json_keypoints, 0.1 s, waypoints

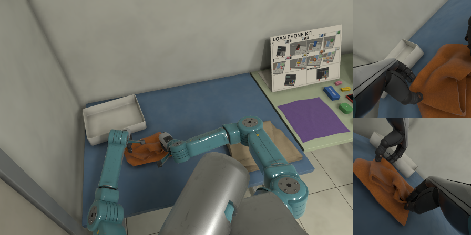R 611 -110 835, 27 -3 -96, 95 -13 27, 0, tips 15 36 125, 21 53 126, 5 50 126. L 704 24 847, 0 0 -100, -95 33 0, 41, tips 15 -19 124, 21 -75 125, 4 -74 125. Base. Camera -5 146 1781, 59 -32 -75, -53 -85 -6
{"right": {"points": [579.2, -106.0, 951.0, 601.4, -108.8, 832.7, 620.8, -111.5, 838.1], "thumb": [15.3, 36.0, 125.3], "index": [21.0, 52.8, 126.2], "middle": [5.2, 49.8, 126.4]}, "left": {"points": [703.8, 24.3, 967.1, 674.9, 34.0, 847.2, 732.2, 14.2, 847.1], "thumb": [15.0, -18.7, 124.2], "index": [20.8, -74.6, 125.1], "middle": [3.8, -73.9, 125.3]}, "base": [0.0, 0.0, 0.000]}

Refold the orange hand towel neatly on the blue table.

{"right": {"points": [580.1, -106.4, 951.0, 602.0, -109.2, 832.6, 621.1, -111.8, 837.9], "thumb": [16.9, 55.8, 118.2], "index": [19.7, 39.0, 120.7], "middle": [4.9, 42.3, 122.3]}, "left": {"points": [704.8, 24.2, 970.1, 675.6, 33.9, 850.2, 733.5, 14.0, 850.1], "thumb": [15.0, -18.4, 124.0], "index": [20.9, -73.3, 124.5], "middle": [3.8, -73.6, 125.1]}}
